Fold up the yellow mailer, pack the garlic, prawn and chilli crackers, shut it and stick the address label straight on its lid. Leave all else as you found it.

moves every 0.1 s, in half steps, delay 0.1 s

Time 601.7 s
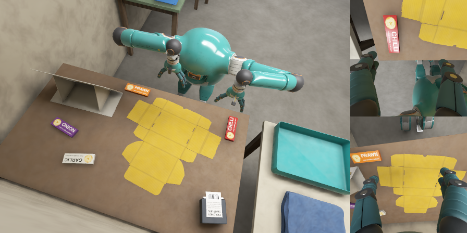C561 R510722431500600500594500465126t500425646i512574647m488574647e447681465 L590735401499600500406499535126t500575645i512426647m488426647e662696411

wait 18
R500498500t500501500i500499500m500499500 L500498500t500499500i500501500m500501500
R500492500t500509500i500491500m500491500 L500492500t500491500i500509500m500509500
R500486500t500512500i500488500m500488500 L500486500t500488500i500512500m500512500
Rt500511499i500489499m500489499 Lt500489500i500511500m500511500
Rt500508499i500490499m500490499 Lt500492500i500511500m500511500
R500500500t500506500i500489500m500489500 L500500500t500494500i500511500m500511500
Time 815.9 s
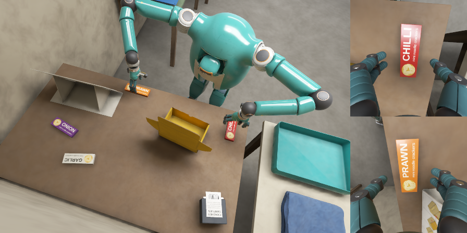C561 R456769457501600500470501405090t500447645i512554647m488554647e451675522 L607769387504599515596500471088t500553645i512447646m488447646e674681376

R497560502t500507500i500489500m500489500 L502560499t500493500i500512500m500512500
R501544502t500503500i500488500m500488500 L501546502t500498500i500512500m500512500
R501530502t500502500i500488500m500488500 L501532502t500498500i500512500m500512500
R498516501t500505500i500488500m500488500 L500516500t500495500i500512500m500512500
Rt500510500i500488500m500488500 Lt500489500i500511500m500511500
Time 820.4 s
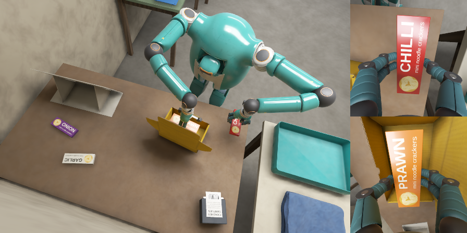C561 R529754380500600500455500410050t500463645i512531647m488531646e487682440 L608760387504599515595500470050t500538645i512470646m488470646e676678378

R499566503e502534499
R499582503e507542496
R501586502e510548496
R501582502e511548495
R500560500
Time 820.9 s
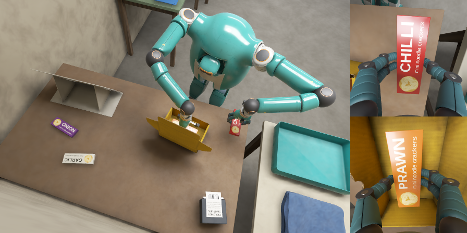C561 R529774381500600500455500410050t500463645i512531647m488531646e488692439 L607760387504599515595500470050t500538645i512470646m488470646e676678378

R500542500
R499518498
R501506502
hold
R501504502
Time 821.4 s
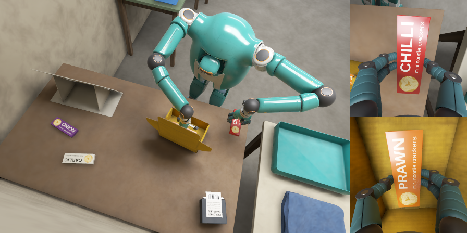C561 R529781381500600500455500411050t500463645i512531646m488531646e490698439 L607760388504599515595500470050t500538645i512470646m488470646e676678378

R501504502502500499500t500510498i500492499m500493499
Rt500504500i500497500m500498500
Rt500499500i500501500m500501500
Rt500498500i500502500m500502500
Rt500497500i500504500m500504500
Rt500497500i500505500m500505500
Rt500492500i500514501m500514501
Rt500491500i500516501m500516501
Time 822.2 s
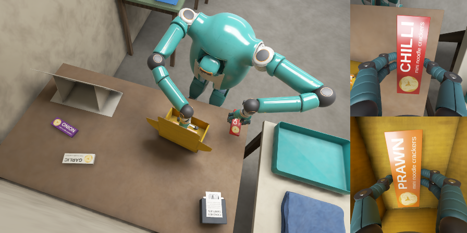C561 R529781381500600500455500411057t500459646i512533646m488533646e490698439 L608760388504599515595500470050t500538645i512470646m488470646e676678378

Rt500494500i500516500m500516501
Rt500501500i500512500m500512500
Ri500508499m500509500
Rt500503500i500499500
Rt500502500i500495500
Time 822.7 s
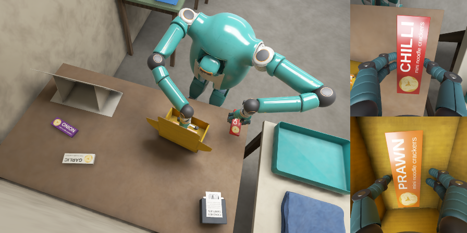C561 R529781381500600500455500411077t500454646i512550646m488546646e490698439 L608760388504599515595500470050t500538645i512470646m488470646e676678378

Ri500494500m500505500
hold
R498500501i500497500m500503500 L497498499500498500500
R498482501t500501500m500502501 L480492498500490500500
R498456501t500506499i500495500m500494500 L459486495502478499500
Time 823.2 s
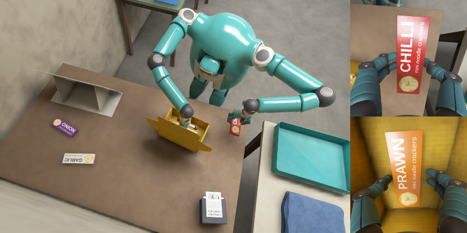C561 R529781381500600500455500411074t500455646i512545646m488549646e490698439 L607760387504599515596500472050t500538645i512470646m488470646e676678378

R497426502t500512499i500492500m500488500 L432476493502464499500
R492410510t500499500i500501500m500498500e479442508 L410470493500452500500
R487410517i500503500m500501500e475438516 L400468492501446502500e428514461
R482420528m500502500 L400470492501444502500e421510465
R471440547t500497500 L400474492502444499500
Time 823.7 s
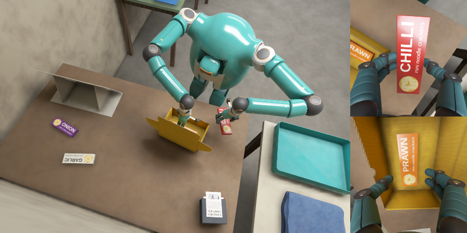C561 R527759384500600500455500411069t500457645i512543646m488544647e485686441 L585752385498599516599500512050t500538645i512470646m488470646e662682369

R460460563 L400480492502444499500
R449474577 L398490491500444500500
R444482587 L398502491501444502500
R443490593e435478581 L396510493501444502500
R443492593 L398512491500444500500
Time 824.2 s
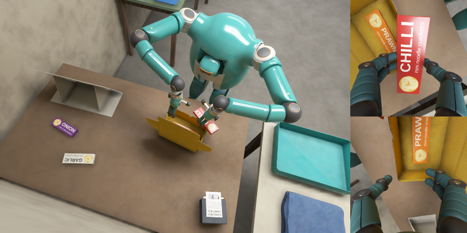C561 R515750404500600499455500411071t500456645i512543646m488544647e469678456 L557750383491599514580499560050t500538645i512470646m488470646e639687362

R443492590 L403514493500446500500
R448494583 L412516492498452501500
R462496560 L435512494498464501500e444504505
R476498537 L460508497499478503500
R490498518 L482504497501488502500
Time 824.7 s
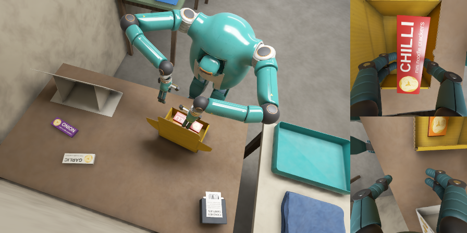C561 R502749424501600499455500411071t500456645i512543646m488544647e456674479 L534753381487599508548500588050t500538645i512470646m488470646e617690362

L497502499500496500500
hold
hold
hold
L498514497
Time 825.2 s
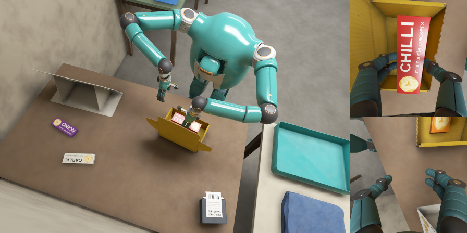C561 R501749426500600500455500411071t500456645i512543646m488544647e455673481 L533754381486599507545500589050t500538645i512470646m488470646e615691362

L498532494
L498554494500498500500
L498570497
L499574498
L499564498
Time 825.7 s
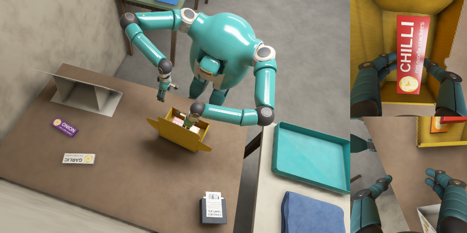C561 R501749426500600500455500411071t500456645i512543646m488544647e455673481 L533767380486599507544500590050t500538645i512470646m488470646e614697363

L500550500
L501536502
L500516500
L500504500
L500500500
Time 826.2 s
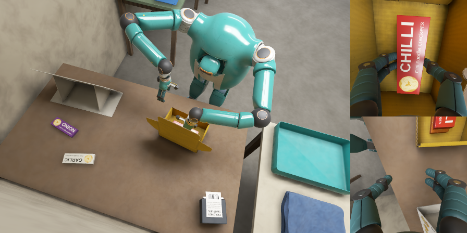C561 R501749426500600500455500411071t500456645i512543646m488544647e455673481 L533777380486599507544500590050t500538645i512470646m488470646e613704364

hold
Lt500490498i500509498m500507499
Lt500497500i500503500m500503500
Lt500501500i500499500m500499500
Lt500502500i500498500m500498500
Lt500503500i500497500m500497500
Lt500504500i500496500m500496500
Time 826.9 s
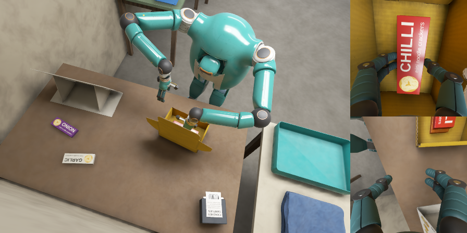C561 R501749426500600500455500411071t500456645i512543646m488544647e455673481 L533777380486599507544500590055t500540645i512468647m488468646e614704364

Lt500508500i500489500m500489500
Lt500504500
Lt500501500i500492500
hold
hold
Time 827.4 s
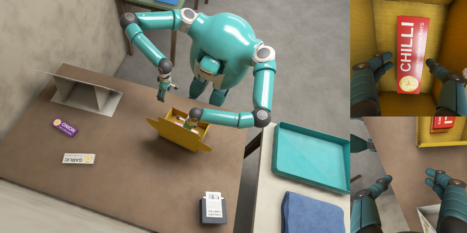C561 R501749426500600500455500411071t500456645i512543646m488544647e455673481 L533777380486599507544500590071t500545645i512457647m488457646e614704364

hold
R503496517 L500476500e501480497
R510494534 L500448500e503464493
R511492540 L500416500
R510494541 L504398500
R508490540 L518398491
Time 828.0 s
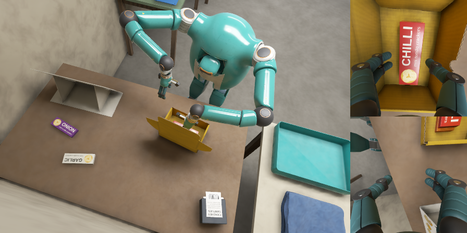C561 R503747433500600500455500411071t500456645i512543646m488544647e453672486 L533763380485599507544500590071t500545645i512456647m488457646e615694362

R510492539 L537418484
R508496523 L564442474
L585462463e589468498
L600476456e602472504
L605482453e606476511
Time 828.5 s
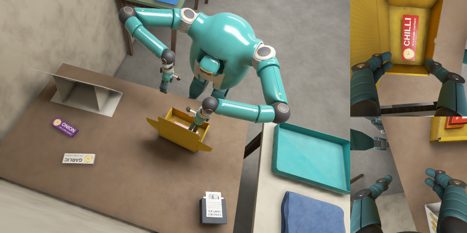C561 R505746439500600500455500411071t500456645i512543646m488544647e453671489 L546746374486599507544500590071t500545645i512456647m488457646e629686361

Re501494497 L607486452e604478519
L604484448
L601482443
L599484440
L599484435
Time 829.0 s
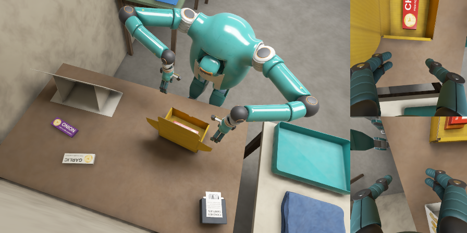C561 R505746439500600500455500411071t500456645i512543646m488544647e453670489 L574741360485599508544500590071t500545645i512456647m488457646e657679367

L598484434499500498500
L598484434
L598484434
L598484434
L598484434
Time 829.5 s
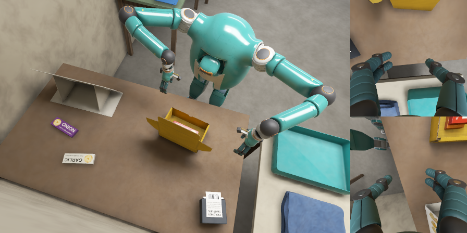C561 R505746439500600500455500411071t500456645i512543646m488544647e453670489 L601737343486599508544499590071t500545645i512456647m488457646e674674377

L599484435
L597484436497500499500
L597484436e508490509
L599486435e500496500
L594484436e493502493
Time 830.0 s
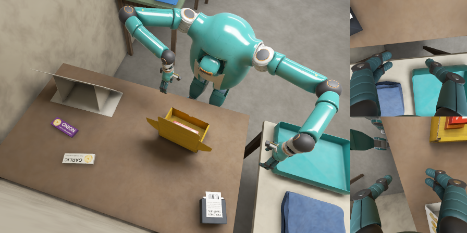C561 R505746439500600500455500411071t500456645i512543646m488544647e453670489 L628732325485599508544500590071t500545645i512456647m488457646e679671382

L585490444501500497500
L563488458
L539496475
L519498488
hold
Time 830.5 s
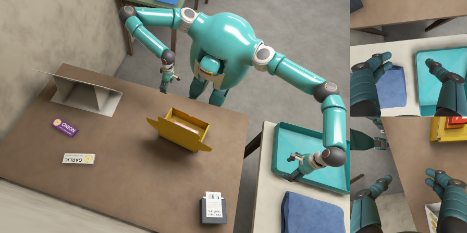C561 R505746439500600500455500411071t500456645i512543646m488544647e453670489 L648729312485599508544499590071t500545645i512456647m488457646e676673380

hold
hold
hold
B502497496
B506492490
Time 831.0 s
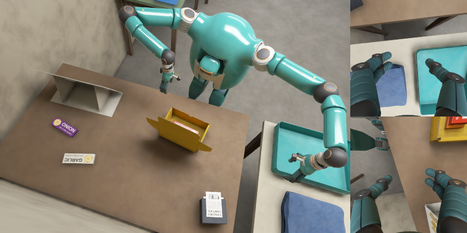C561 R505746439500600500455500411071t500456645i512543646m488544647e453670489 L648729311486599508544499590071t500545645i512456647m488457646e676673379

B510486483
B514481476
B517476470
L497498500 B519472465
B522469461
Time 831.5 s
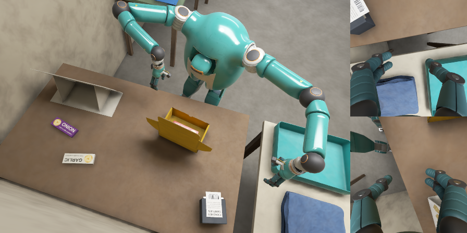C561 R489746446500600500448500415071t500456645i512543646m488544647e444670499 L621729307486599509552499586071t500545645i512456647m488457646e658673373

B524466457
B525464455
B525463453
B525463453
B524464455
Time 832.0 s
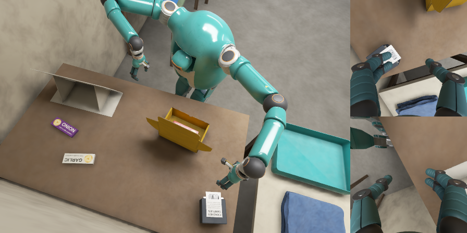C561 R461746463500600500434500425071t500456645i512543646m488544647e425670522 L567729304488599511566499576071t500545645i512456647m488457646e616673363

B523466458
B522469461
B519472465
B516477470
B513482476
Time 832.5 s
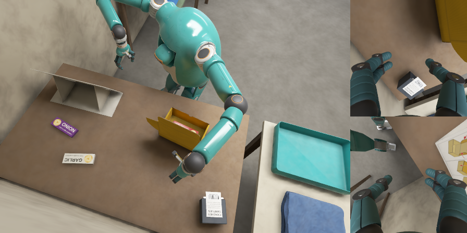C561 R438746483501600500424500435071t500456645i512543646m488544647e411670548 L519729309490599513576499565071t500545645i512456647m488457646e575673361

B510487483
B506492490
B503496495
B506495493
B515490484
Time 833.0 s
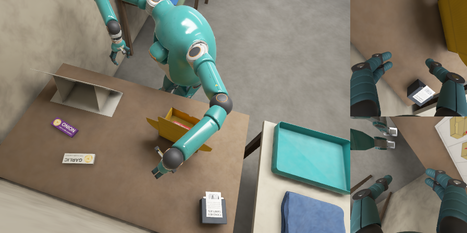C561 R431746490500600500421500439071t500456645i512543646m488544647e407670558 L504729313491599513579499561071t500545645i512456647m488457646e559673361

B524482474
B532475465
B539470457
B543466452
B545464449
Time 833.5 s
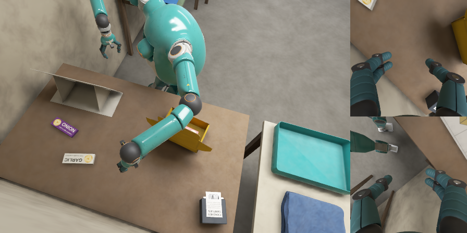C561 R412746505500600500414500450071t500456645i512543646m488544647e397670572 L462729319492599514586499551071t500545645i512456647m488457646e528673361

B546464449
B545465450
B541467453
B536471458
B530477466
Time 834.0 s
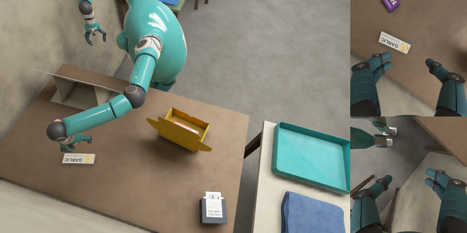C561 R383746534501600500405500468071t500456645i512543646m488544647e382670606 L395729343496599515595499532071t500545645i512456647m488457646e463673371

B523483475
B514490484
hold
hold
hold
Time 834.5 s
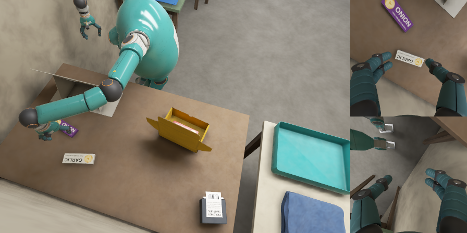C561 R377746542501600500404501473071t500456645i512543646m488544647e379670614 L378729351497599516596499527071t500545645i512456647m488457646e448673375

hold
hold
hold
hold
hold
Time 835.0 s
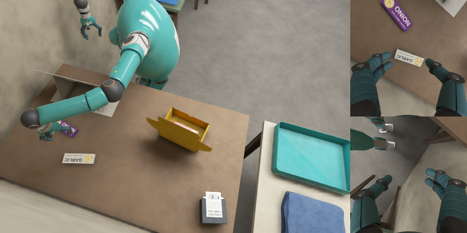C561 R377746542500600500404500473071t500456645i512543646m488544647e380670614 L379729350496599516596499528071t500545645i512456647m488457646e448673375

hold
hold
L503510496498488498500t500505500i500495500m500494500
L506524491498474498500t500511500i500488500m500487500
L507540485496460497500
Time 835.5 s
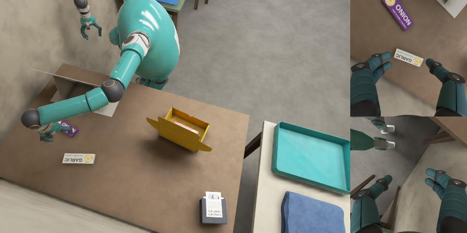C561 R377746542500600500404500473071t500456645i512543646m488544647e380670614 L380731350496599515594499534076t500548646i512454647m488454646e448673375

L509550481497448495500t500507500m500493500
L510554479497442493500
L510554479495440495500
L510556479495440495500
L510556479495442495500
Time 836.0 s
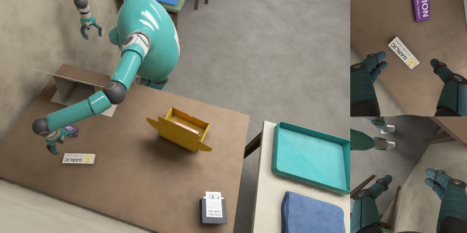C561 R377746542500600500404500473071t500456645i512543646m488544647e380670614 L382745344495600508566497575094t500556646i512445647m488445647e450675374

L510556479495442495500
L510554479495442493500
L510552479497444493500
L507548483497448495500
L506536487496462497500
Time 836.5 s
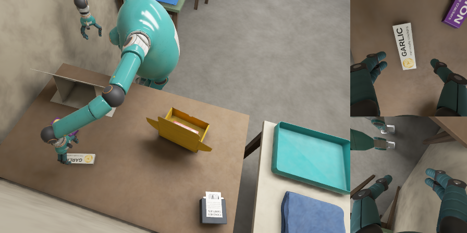C561 R377746542500600500404500473071t500456645i512543646m488544647e380670614 L385760339499600502517498598094t500557646i512445647m488445647e448681374

L503522492496476499500
L503510494
hold
L500500500500500500500
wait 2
L498528502t500494500i500503500m500504500e487504502
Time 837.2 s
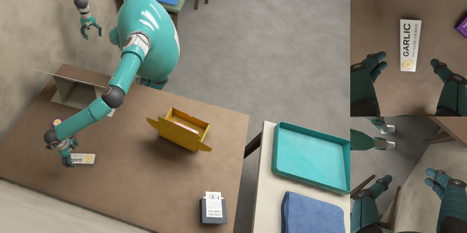C561 R377746542500600500404500473071t500456645i512543646m488544647e380670614 L386764337500600500502500600094t500557646i512445647m488445647e447683374

L497554504t500486500i500511500m500512500e482520501
L497562504i500511500m500512500
L500556502500498500500i500511500m500512500
L500548502i500512500m500512500
L500540500t500498500i500512500m500512500
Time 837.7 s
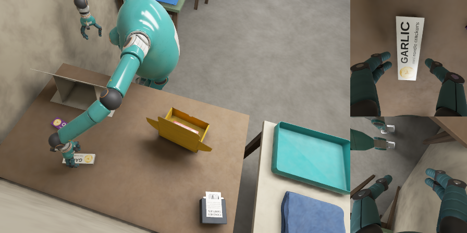C561 R377746542500600500404500473071t500456645i512543646m488544647e380670614 L385776338500600500501500600070t500544646i512456647m488457647e444688374

L498530500t500495500i500512500m500512500
L500520500t500490500i500512500m500499500
L500510500t500488500i500505500m500496500
Lt500498500m500502500
Lt500495499i500506498m500509499
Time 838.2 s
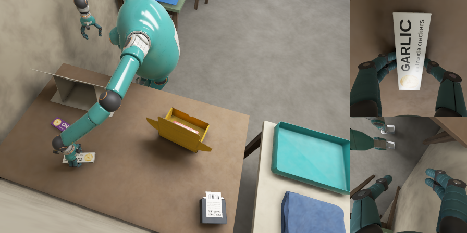C561 R377746542500600500404500473071t500456645i512543646m488544647e380670614 L385783338500600500501500600054t500538646i512469647m488466647e442692375

Lt500490498i500511497m500513498
Lt500487497i500512497m500511498
Lt500485497i500512497m500510498
Li500512498
hold
L500500500
L500486500
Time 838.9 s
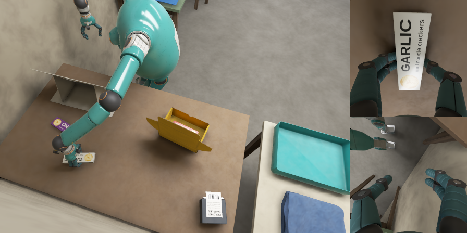C561 R377746542500600500404500473071t500456645i512543646m488544647e380670614 L385783338500600500501500600050t500537645i512470647m488470646e442693375

L500466500
L498440502500502500500
L497424504500504500500
L493416505500506500500
L488414508500508500500
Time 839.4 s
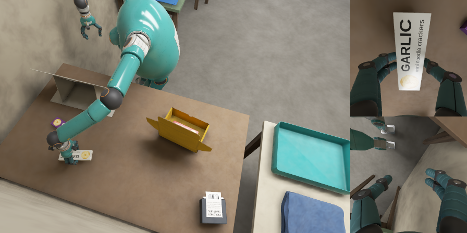C561 R377746542500600500404500473071t500456645i512543646m488544647e380670614 L385769338500600500503500600050t500537645i512470647m488470646e445686374

L478412512500516500500
L466412518500524498500
L459410523500530498500e476476508
L455410525500532500500e470478509
L455414525500532500500e468484511
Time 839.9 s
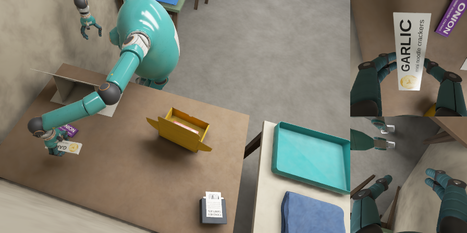C561 R377746542500600500404500473071t500456645i512543646m488544647e379670614 L376745343500600500523500597050t500537645i512470647m488470646e444678375

L459422523500530500500e463484512
L468444519500522498500
L480464511500514500500
L489486506
hold
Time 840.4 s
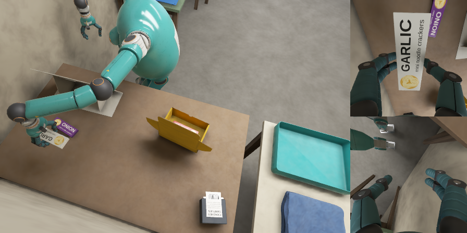C561 R377746542500600500404500473071t500456645i512543646m488544647e380670614 L368729347500600500543500590050t500537645i512470647m488470646e436674378

hold
hold
B498502503
B492506511
B484512523
L507500495 B475518534
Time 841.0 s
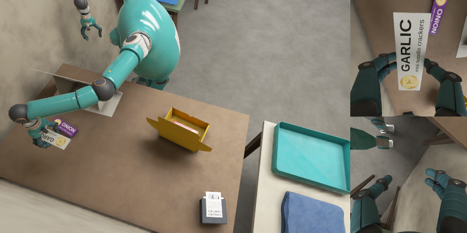C561 R378747539501600500404501471071t500456645i512543646m488544647e380670612 L373729344500600500541500591050t500537645i512470647m488470646e439674377

B467524544
B461527552
B457530558
B455531561
B455531562
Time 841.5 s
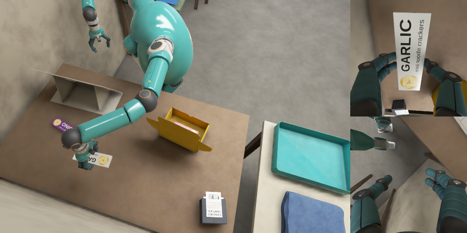C561 R398746512501600500412501453071t500456645i512543646m488544647e384670586 L429729319500600500523500597050t500537645i512470647m488470646e484674365

B456531560
B459529556
B463525550
B470521541
B478516531
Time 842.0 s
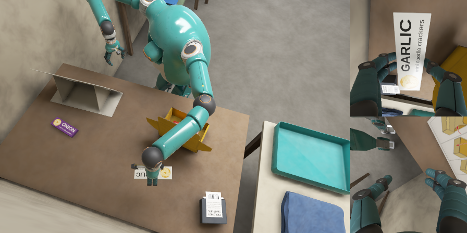C561 R425746487500600500423500436071t500456645i512543646m488544647e396670556 L497729305499600500502500600050t500537645i512470647m488470646e542674361

B486510520
B494504509
L494500501500500497500 B497503505
L496498502 B494508510
B487514519
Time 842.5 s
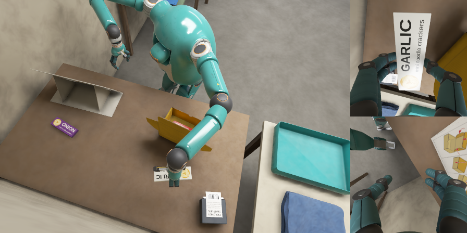C561 R432746481501600500427500431071t500456645i512543646m488544647e401670547 L514729304500600500496500600050t500537645i512470647m488470646e560674363

B481519527
B476524534
B472528540
B469530545
B467532548
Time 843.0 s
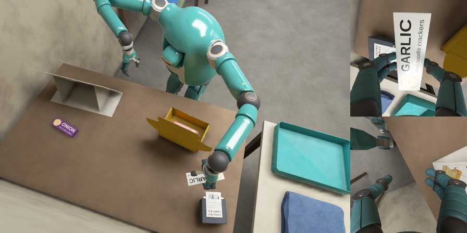C561 R452746468501600500436500423071t500456645i512543646m488544647e412670531 L555728302501600500484500599050t500537645i512470647m488470646e589674365

B465534550
B464534551
L500500500 B465534550
B467532548
B469530545
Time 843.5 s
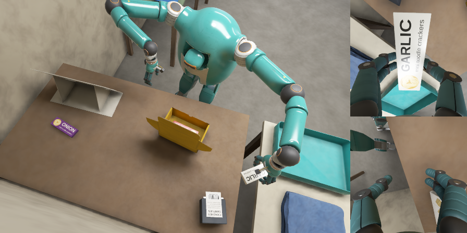C561 R486746452500600500452500412071t500456645i512543646m488544647e433670506 L618729309500600500466500594050t500537645i512470647m488470646e639674377

B472527541
B476524535
B480519528
B486514521
B491509513
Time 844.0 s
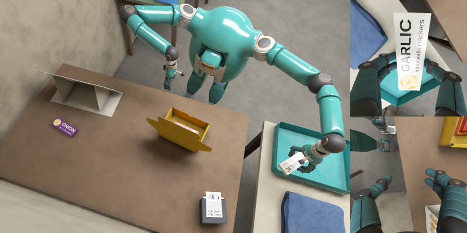C561 R511746445500600500464500407071t500456645i512543646m488544647e453670491 L661729321500600500453500588050t500537645i512470647m488470646e675674393

B497504506
hold
hold
hold
hold
